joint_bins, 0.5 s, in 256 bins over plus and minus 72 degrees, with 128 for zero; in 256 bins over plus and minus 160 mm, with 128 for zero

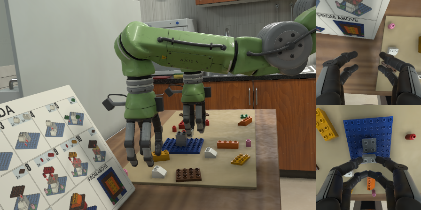R joints -28 22 0 86 128 137 -118, 489 19 67, 0 0 -100, 6 -100 0, 25, tips 19 -18 146, 18 23 147, -18 4 142, -18 -6 142. L joints 17 0 55 46 135 127 -147, 527 336 99, 0 0 -100, 9 -100 0, 50, tips 18 33 146, 18 -33 146, -18 -33 146, -18 33 146. Torso joints 773. Base. Camera 234 1015 366, 35 -92 -20, -94 -34 -8

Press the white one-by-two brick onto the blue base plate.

128 128 126 126 133 120 130 20 128 128 128 128 128 128 128 128 128 128 128 128 128 128 128 128 128 128 128 101 128 128 128 128 128 128 128 128 128 128 128 128 128 128 128 128
